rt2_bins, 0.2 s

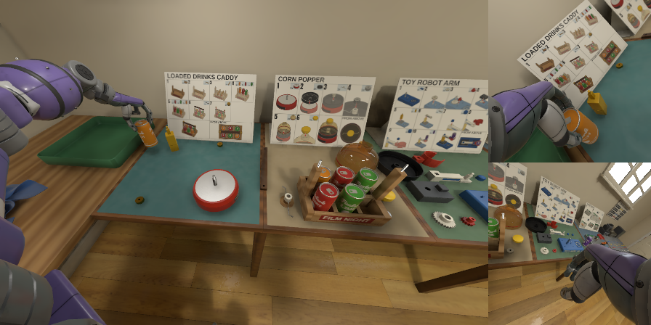R 408 -400 268, 0 0 -100, 94 -34 0, 22, tips 15 28 125, 23 65 125, 6 65 125, -10 40 66. L 478 672 142, 0 1 -100, -100 -2 0, 46, tips 15 -14 125, 24 -74 125, 6 -75 126, -10 -42 57. Base. Head 29 44. Camera 174 40 481, 63 35 -69, 49 -87 0

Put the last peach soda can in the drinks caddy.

0 128 128 128 128 128 128 198 128 128 128 128 128 128 128 128 128 128 128 128 128 128 143 128 128 128 172 128 128 128 128 128 128 128 128 128 128 127 127 128 128 128 128 128
